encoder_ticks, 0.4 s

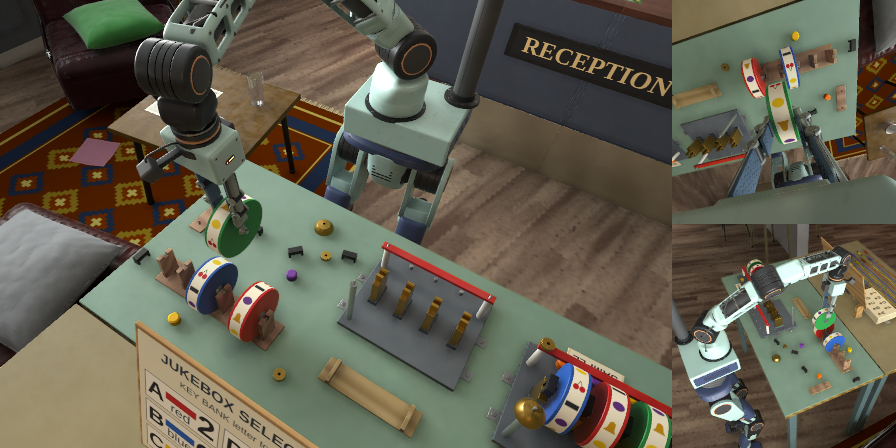R joints 40 44 53 74 -33 86 16, 559 -97 282, -14 1 -99, -8 -100 0, 34. Torso joints 425. Base. Camera 941 279 855, -59 -27 -76, -46 88 5
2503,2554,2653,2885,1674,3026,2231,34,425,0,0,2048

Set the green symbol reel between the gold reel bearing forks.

2468,2479,2693,3025,1714,2949,2359,0,424,0,0,2048
